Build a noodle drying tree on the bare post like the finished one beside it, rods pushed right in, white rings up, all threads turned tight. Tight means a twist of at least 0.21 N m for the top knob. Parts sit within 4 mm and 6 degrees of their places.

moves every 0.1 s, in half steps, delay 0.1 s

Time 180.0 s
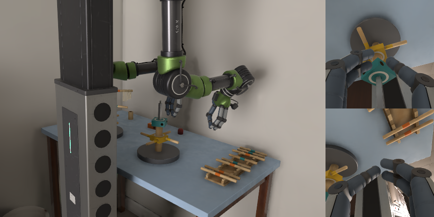C515 R554599550468591475545491411003t500491642i512511645m488511644e507545501 L514597586488598485540490409019t500518646i512483646m488481647e431545582

R521494481497510496500t500495502 L545520482513570473500t500497499i500502499m500502499
R521494479497508496500t500498501i500502501 L545520482513570473500t500493497i500506498m500505498
R521494479497508496500 L546518480513570473500t500505502i500499501m500499501
R523494480496508496500 L545518478513572473500
R523496480496510496500 L547516477512572475500
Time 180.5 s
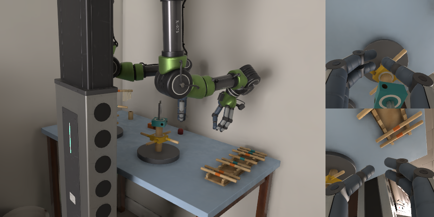C515 R559598545468592475539489408016t500483645i512516647m488516647e508545501 L524602582504600497486498401011t500513644i512486645m488486646e439545584

R523496480497508496500 L547516477512572475500t500502501
R521496479497508496500 L549512478512572475500
R521494479497508496500 L548512479512572477500
R521494479497510496500 L548510479512572477500
R523496480497510496500 L548508479511572479500
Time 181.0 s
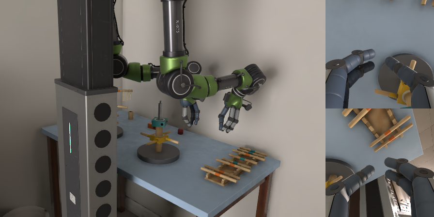C515 R564597541469592475532486406016t500483645i512516647m488516647e509545501 L536605578522597500437514423016t500517646i512484646m488484647e447544584

R523496480497510496500 L547504481509574478500
R523496480497508496500 L547502481508574479500
R521496479497508496500 L546500480510574480500
R522496478497508496500 L544496479511574483500
R521496477497510496500 L541492480510576485500
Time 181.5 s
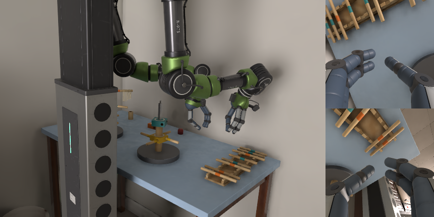C515 R570596537469592476525483405016t500483645i512516647m488516647e511545502 L547606573535593490410530469016t500517646i512484646m488484647e456542583

R521496477497510496500 L538490481511576487500
R522496478497508496500 L539486479510576489500
R522496478498508495500 L537482480512576490500
R523494476498508495500 L535478479511576492500
R521494475498510495500 L535474479512576495500
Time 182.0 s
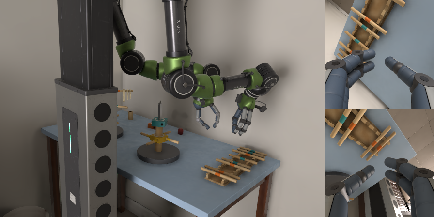C515 R575596532470592476518481403016t500483645i512516647m488516647e513545502 L556604569534591477411539525016t500517646i512484646m488484647e466539582

R521494475498510495500 L535470479513576495500
R521494475498510495500 L534468477513576495500
R521494475498508495500 L531466478515576496500
R521494475497508496500 L531464478514576498500
R521496475497508496500 L531464478514576498500
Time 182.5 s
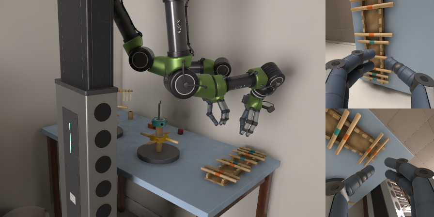C515 R581595526472593477510480403016t500483645i512516647m488516647e514545501 L564597564521593470442536573016t500517646i512484646m488484647e476535578

R523496476500508496500 L531466478516574499500
R523496476500510496500 L532468476516574499500
R525494477498510495500 L532468476517576497500
R525494477497510496500 L531474473517576497500
R524496478497508496500 L531478473517576497500
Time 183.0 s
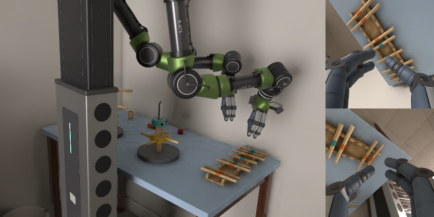C515 R587594521473594479503479402016t500483645i512516647m488516647e517545501 L571591559505596474492526596016t500517646i512484646m488484647e484529573

R526496479499508497500 L531484473517574497500
R529496478499508497500 L531488473518574495500
R531496478500510496500 L531496473518570495500
R535496475500510496500 L529504474518564495500
R536496473500512496500 L522516478515552496500
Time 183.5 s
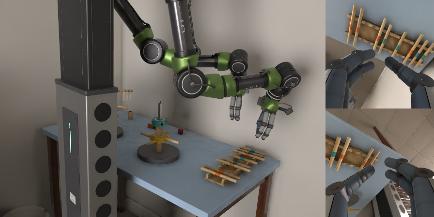C515 R593594516473594480495478403016t500483645i512516647m488516647e521544501 L579588553496599488545513588016t500517646i512484646m488484647e489525568

R537496474499510497500 L513524482511540496500
R525496481499508497500 L507520490
L500510496502510496500
hold
hold
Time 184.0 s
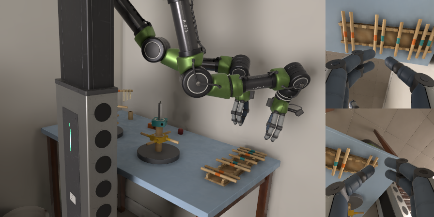C515 R600594512474595481489478403016t500483645i512516647m488516647e526543500 L582592550495600495564507576016t500517646i512484646m488484647e491523565

L497498501500500500500
hold
hold
R497500501
R497506501e504506500 L496506500e503504499
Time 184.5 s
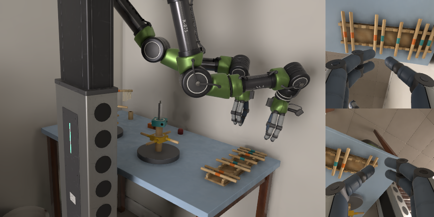C515 R600594512474595481489478403016t500483645i512516647m488516647e526543500 L582592550495600495565507576016t500517646i512484646m488484647e491523565

R496518500e504518500 L496518500e503518499
R496534500e504534500 L496534500e503534499
R497548501e504546500 L497548501e503544499
R497560501e504550500 L497560501e504548500
R498558499e504550500 L497558501e504548500
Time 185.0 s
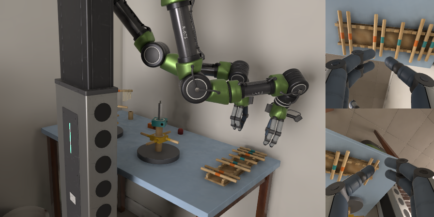C515 R599600512474595481489478403016t500483645i512516647m488516647e526548500 L582599550495600495565507576016t500517646i512484646m488484647e491528565

R498554499e503550499 L497554501e503548499
R497548501e503550499 L497548501e503548499
R496548500e504550500 L496548500e503548499
R496548500e504550500 L496548500e503548499
R497546501e504550500 L496548500e503548499
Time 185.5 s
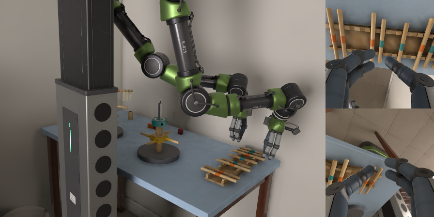C515 R600613512474595481489478403016t500483645i512516647m488516647e526559500 L582611550495600495565507576016t500517646i512484646m488484647e491539565

R497548501e504550500 L497548501e503548499
R497548501e504550500 L497548501e503548499
R498548499e504550500 L497548501e503548499
R498546499e504550500 L498546499e503548499
R498540499e504550500 L498540499e502550501
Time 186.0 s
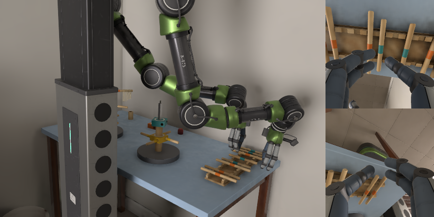C515 R600624512474595481489478403016t500483645i512516647m488516647e526570500 L582622550495600495565507576016t500517646i512484646m488484647e491550565

R497528501e504542500 L498528499e500542500
hold
hold
hold
hold
L496510500
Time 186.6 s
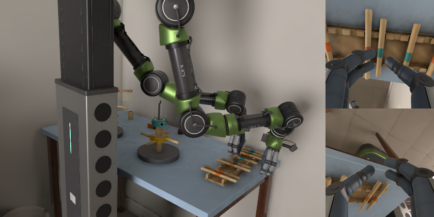C515 R600628512474595481489478403016t500483645i512516647m488516647e526578500 L582627550495600495565507576016t500517646i512484646m488484647e491558565

L496522500
L493532501
L493538501498500499500
L495538502
L496538500
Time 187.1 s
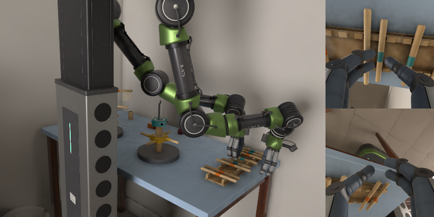C515 R600628512474595481489478403016t500483645i512516647m488516647e526578500 L581632550495600495565507576016t500517646i512484646m488484647e491558565

L497530501t500496498i500502499m500503499
L497522501t500498500i500501500m500501500
L497512501t500496499i500502500m500502500
Lt500493498i500504499m500504499
Lt500491496i500505498m500506498
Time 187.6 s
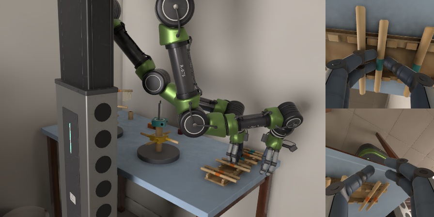C515 R600628512474595481489478403016t500483645i512516647m488516647e526578500 L581638550496600494565507576011t500515645i512487645m488487646e493556565

Lt500494498i500503499m500504499
Lt500493498i500504499m500505499
Lt500492497i500506498m500507498
Lt500491496m500507497
Li500507498m500508497
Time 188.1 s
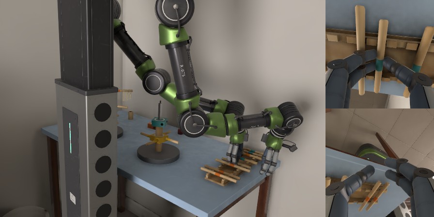C515 R600628512474595481489478403016t500483645i512516647m488516647e526578500 L581638550496600494565507576008t500513644i512488645m488488646e493556565

hold
hold
hold
L496480500
R499498502500502500500 L496454498
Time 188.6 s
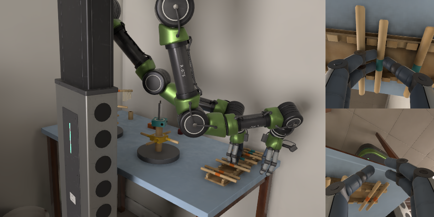C515 R600628512474595481489478403016t500483645i512516647m488516647e526578500 L581638550496600494565507576007t500513644i512488645m488489646e493556564

R513494509499508497500 L499418493499496497500
R528488520496516494500 L502396487496492498500
R536490531495522493500 L502404479491486496500
R534494535495522493500 L504426475488482496500
R521498526496514494500 L500458482490486497500
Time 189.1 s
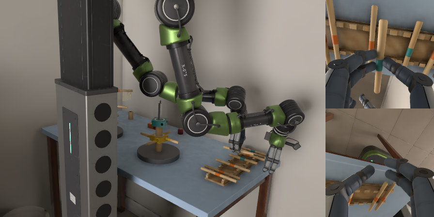C515 R604627515475595482479476405016t500483645i512516647m488516647e528577501 L582621547498600491560508579007t500512644i512488646m488488646e490559565

R509498513
hold
hold
hold
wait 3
L496498503
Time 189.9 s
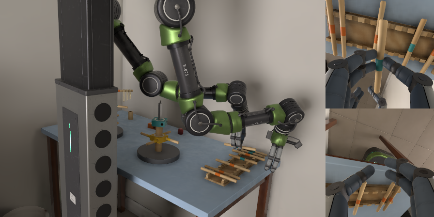C515 R607627518476595482475476406016t500483645i512516647m488516647e530577502 L582617546499599487557511582007t500512644i512488646m488488646e490559565

hold
hold
L497498501t500492498i500508497
hold
hold
R497490501e503492499 L498490499e503492499
